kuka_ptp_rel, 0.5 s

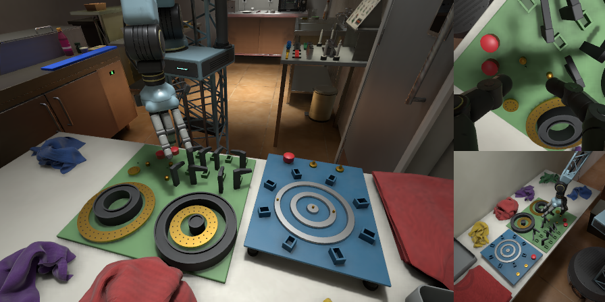R joints -35 27 -1 132 2 21 -25, 449 274 145, 0 1 -100, 54 84 1, 42, tips 0 -34 176, 30 122 159, 0 32 178, -30 122 159. Torso joints 574. Camera 889 744 533, -70 -39 -60, -47 88 -3

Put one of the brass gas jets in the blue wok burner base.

PTP_REL {A1 11.20, A2 6.78, A3 1.21, A4 0.44, A5 -1.28, A6 -6.74, A7 -7.90}
GRIP(42.2)
